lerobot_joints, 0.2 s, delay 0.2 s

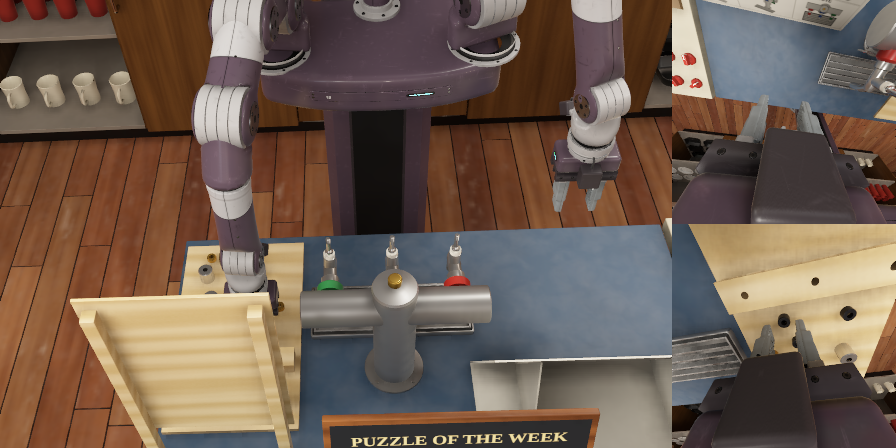R joints 9 67 32 76 -3 5 -7, 409 -246 46, -1 0 -100, 1 -100 0, 33. L joints 23 15 29 112 -1 24 -23, 352 315 317, -1 0 -100, -1 -100 0, 44. Torso joints 840. Base. Camera 1235 -33 1326, -64 -4 -76, 0 100 -5
{"right_j1.pos": 9.3, "right_j2.pos": 66.7, "right_j3.pos": 32.2, "right_j4.pos": 76.4, "right_j5.pos": -2.8, "right_j6.pos": 4.8, "right_j7.pos": -6.8, "right_grip.pos": 35, "left_j1.pos": 23.3, "left_j2.pos": 15.2, "left_j3.pos": 29.3, "left_j4.pos": 112.0, "left_j5.pos": -0.6, "left_j6.pos": 23.8, "left_j7.pos": -23.4, "left_grip.pos": 47, "t1.pos": 840.0, "forward.pos": 0.0, "left.pos": 0.0, "turn_left.pos": 0.0}

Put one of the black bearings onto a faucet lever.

{"right_j1.pos": 9.6, "right_j2.pos": 69.7, "right_j3.pos": 31.2, "right_j4.pos": 74.2, "right_j5.pos": -0.2, "right_j6.pos": 5.6, "right_j7.pos": -9.8, "right_grip.pos": 35, "left_j1.pos": 23.2, "left_j2.pos": 15.2, "left_j3.pos": 29.2, "left_j4.pos": 111.9, "left_j5.pos": -0.6, "left_j6.pos": 23.9, "left_j7.pos": -23.4, "left_grip.pos": 47, "t1.pos": 840.0, "forward.pos": 0.1, "left.pos": 0.1, "turn_left.pos": 0.0}
